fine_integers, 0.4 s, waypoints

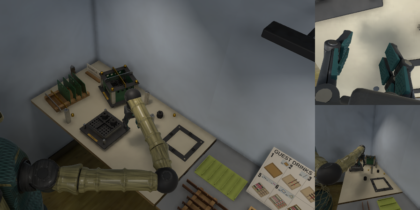R 515 -580 918, 0 0 -100, 34 -94 0, 60. Base. Camera -675 -595 2332, 69 -7 -72, -2 -100 8
51479,-57985,91820,-30933,-5356,-33,5962,0,0,0

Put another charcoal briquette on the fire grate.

44145,-71396,86963,-30882,-5750,18,5965,-10,-1,-6
